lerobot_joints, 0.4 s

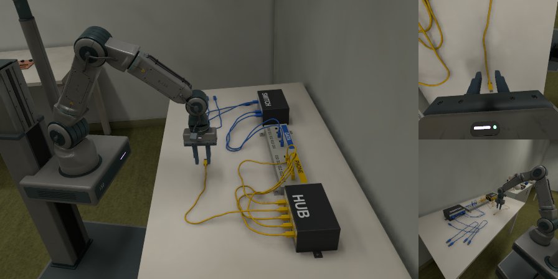R joints 11 28 17 105 -14 48 -85, 553 6 68, 1 -4 -100, -99 -14 0, 30. Torso joints 408. Base. Camera 847 -991 816, -21 81 -54, 98 20 -8
{"j1.pos": 11.5, "j2.pos": 28.1, "j3.pos": 17.1, "j4.pos": 105.2, "j5.pos": -14.0, "j6.pos": 48.2, "j7.pos": -84.9, "grip.pos": 28, "t1.pos": 408.1, "forward.pos": 0.0, "left.pos": 0.0, "turn_left.pos": 0.0}

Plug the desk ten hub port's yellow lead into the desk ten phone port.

{"j1.pos": -0.7, "j2.pos": 29.7, "j3.pos": 7.4, "j4.pos": 102.0, "j5.pos": -15.8, "j6.pos": 54.0, "j7.pos": -51.9, "grip.pos": 28, "t1.pos": 408.1, "forward.pos": 0.0, "left.pos": 0.0, "turn_left.pos": 0.0}
